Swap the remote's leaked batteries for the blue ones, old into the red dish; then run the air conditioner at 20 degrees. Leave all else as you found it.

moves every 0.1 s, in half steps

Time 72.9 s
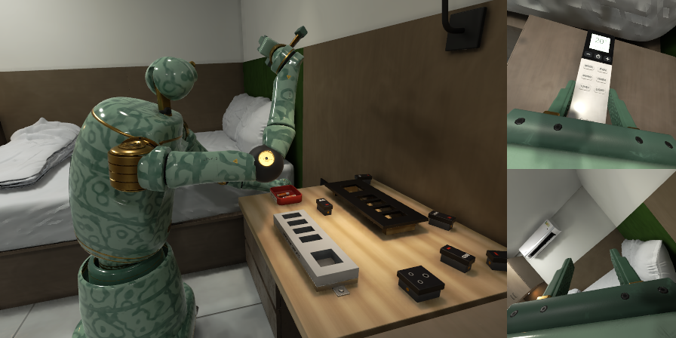C518 R515475506484470594583547529060e505549415 L522669600486575564597498523051e461605560

L500516500502500501500
L500530500503498503500
L500526500
L498516499500500500521
hold
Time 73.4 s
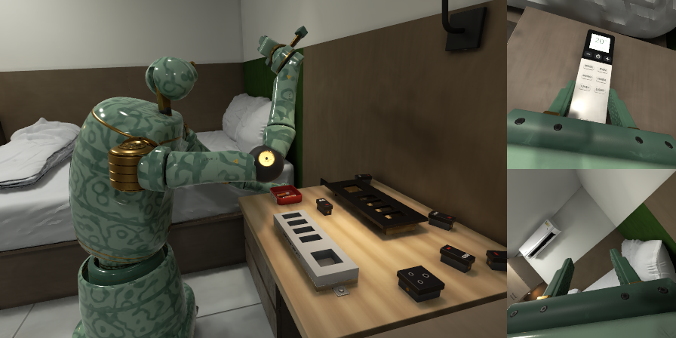C518 R515475506484470594583547529060e505549415 L522674600484574565597499524055e465603557

hold
hold
hold
hold
L500476500
L501450498
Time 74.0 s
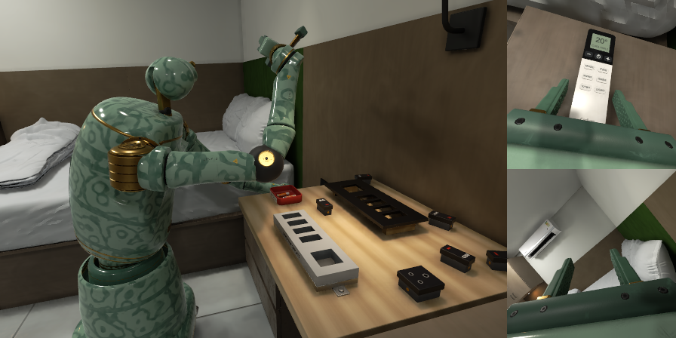C518 R515475506484470594583547529060e505549415 L522673600484574565597499524072e464604558

L501426493
L502416486
L501408483
L503406481
L504404480
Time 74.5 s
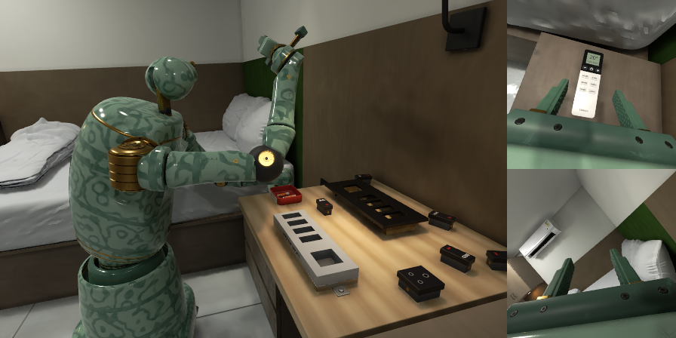C518 R515475506484470594583547529060e505549415 L523652596485575565597499524072e459607558

L504410480
L500442487
L498478496
hold
hold
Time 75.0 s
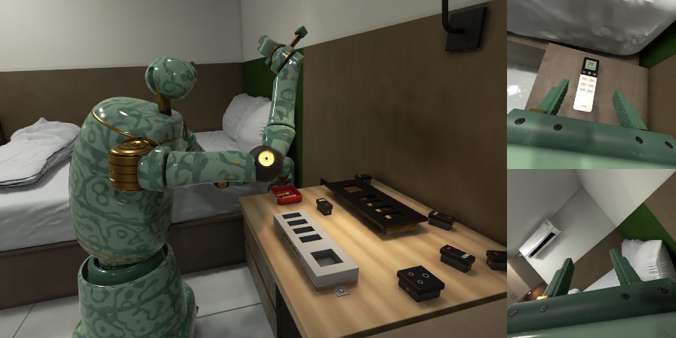C518 R515475506484470594583547529060e505549415 L523640593485574565597499524072e460608555

hold
hold
hold
hold
hold
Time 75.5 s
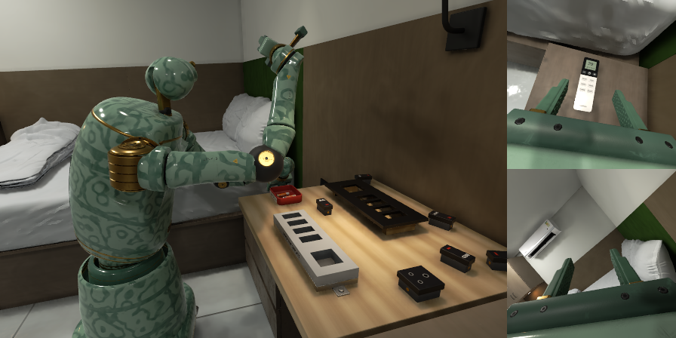C518 R515475506484470594583547529060e505549415 L523639593484574565597499524072e460608555

hold
hold
hold
hold
hold
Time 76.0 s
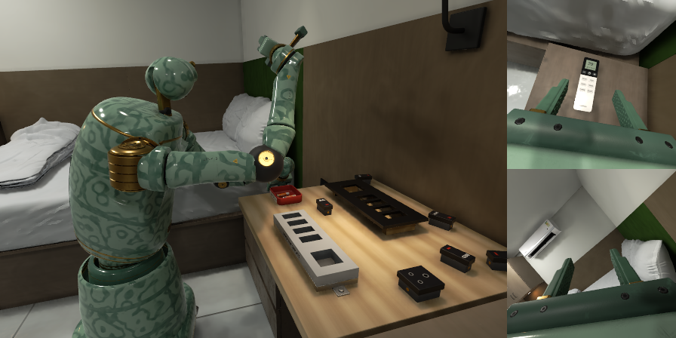C518 R515475506484470594583547529060e505549415 L523639593484574565597499524072e460608555

done
